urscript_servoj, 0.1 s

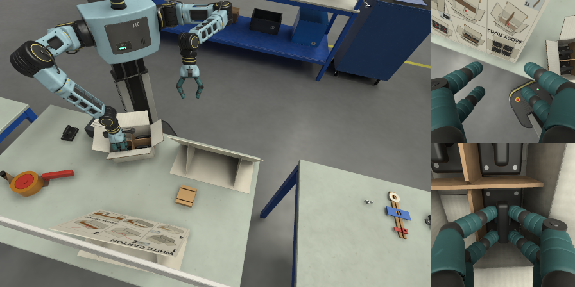R joints -66 146 21 110 -91 32 -93, 411 -251 876, 4 -2 -100, 93 -36 5, 10, tips 19 -14 130, 19 13 131, -19 13 131, -19 -13 131. L joints 106 48 -97 117 -96 70 -47, 493 108 1137, 38 -20 -91, -47 -88 0, 49, tips 19 33 131, 19 -33 131, -19 -33 131, -19 33 131. Torso joints 794. Base. Camera 1159 -267 1835, -44 37 -81, 56 83 8
servoj([-1.1562, 2.5561, 0.3643, 1.9284, -1.5832, 0.5613, -1.6159]) # right
rq_move(231) # right
set_thumb([0.019, -0.014, 0.130]) # right
set_index([0.019, 0.013, 0.131]) # right
set_middle([-0.019, 0.013, 0.131]) # right
set_ring([-0.019, -0.013, 0.131]) # right
servoj([1.8488, 0.8464, -1.6973, 2.0446, -1.6674, 1.2293, -0.8281]) # left
rq_move(142) # left
set_thumb([0.019, 0.033, 0.131]) # left
set_index([0.019, -0.033, 0.131]) # left
set_middle([-0.019, -0.033, 0.131]) # left
set_ring([-0.019, 0.033, 0.131]) # left
set_torso([0.794])
set_base([0.000, 0.000, 0.0000])

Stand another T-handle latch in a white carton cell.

servoj([-1.1516, 2.5581, 0.3624, 1.9304, -1.5796, 0.5618, -1.6171]) # right
rq_move(255) # right
set_thumb([0.019, -0.008, 0.128]) # right
set_index([0.019, 0.004, 0.127]) # right
set_middle([-0.019, 0.004, 0.127]) # right
set_ring([-0.019, -0.004, 0.127]) # right
servoj([1.8494, 0.8467, -1.6965, 2.0443, -1.6662, 1.2298, -0.8288]) # left
rq_move(141) # left
set_thumb([0.019, 0.033, 0.130]) # left
set_base([0.000, 0.000, 0.0001])
